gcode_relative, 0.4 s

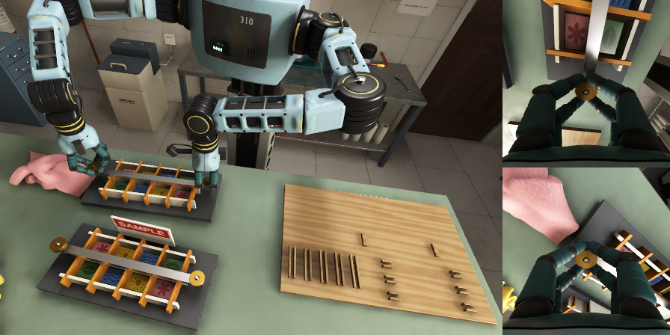R 510 -239 938, 0 0 -100, -80 60 0, 0, tips 19 -8 130, 19 9 129, -19 11 130, -19 -10 130. L 424 66 937, 0 1 -100, -92 -40 -1, 1, tips 20 7 130, 19 -10 130, -19 -10 130, -19 10 130. Base. Camera 802 300 1500, -63 -20 -75, -37 92 7

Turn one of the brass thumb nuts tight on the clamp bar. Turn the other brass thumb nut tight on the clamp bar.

T1 G91 G1 X-0.3 Y0.0 Z-0.2 A-0.2 B0.0 C-50.1 S0.0
T2 G91 G1 X0.4 Y0.0 Z-0.1 A0.0 B0.0 C-50.6 S0.0
